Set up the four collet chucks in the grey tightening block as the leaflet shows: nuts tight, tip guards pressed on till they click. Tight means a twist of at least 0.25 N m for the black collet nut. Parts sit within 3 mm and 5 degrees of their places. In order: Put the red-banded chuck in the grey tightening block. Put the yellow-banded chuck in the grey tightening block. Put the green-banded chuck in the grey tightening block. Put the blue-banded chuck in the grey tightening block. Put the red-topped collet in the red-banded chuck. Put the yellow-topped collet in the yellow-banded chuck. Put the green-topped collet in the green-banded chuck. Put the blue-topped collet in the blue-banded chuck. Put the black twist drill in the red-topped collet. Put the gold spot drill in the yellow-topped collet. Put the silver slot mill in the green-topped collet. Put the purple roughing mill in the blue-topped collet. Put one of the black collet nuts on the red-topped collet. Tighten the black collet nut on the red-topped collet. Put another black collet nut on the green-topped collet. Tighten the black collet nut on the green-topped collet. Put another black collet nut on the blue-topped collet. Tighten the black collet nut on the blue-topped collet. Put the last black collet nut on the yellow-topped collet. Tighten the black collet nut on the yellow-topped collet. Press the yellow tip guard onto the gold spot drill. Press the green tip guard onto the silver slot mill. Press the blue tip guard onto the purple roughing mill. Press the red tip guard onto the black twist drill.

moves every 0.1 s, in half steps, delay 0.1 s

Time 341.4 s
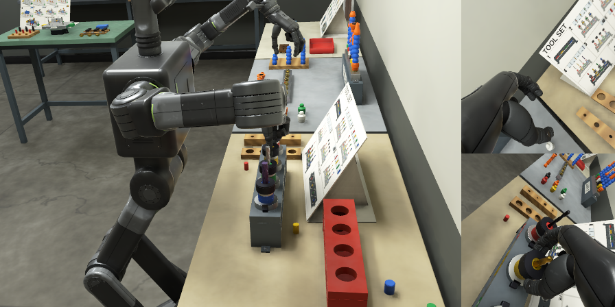C528 R520667577500600499501501600051t515514625i523579625m506579625r490541565l478540559e510600478 L541624673500600500411500546057t515489624i524417626m506417625r490460566l478460559e461618710

R497498496502412502500l501499501
R498498498502398500500
R498498500500388500500e535540582
R498500500500382500500
R498498498500378500500e532508607
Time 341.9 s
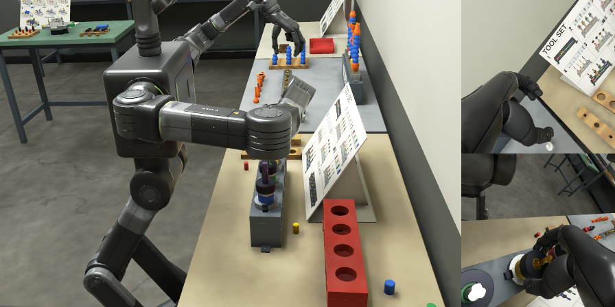C528 R519667576499600500427500569051t515514625i523579625m506579625r490540566l479539560e516614492 L541624673500600500411500546057t515489624i524417626m506417625r490460566l478460559e461618710

R499500496500380500500
R499498496500380498500e518492607
R499498496500380498500
R499498496500380498500e506482594
R500500498498406498500
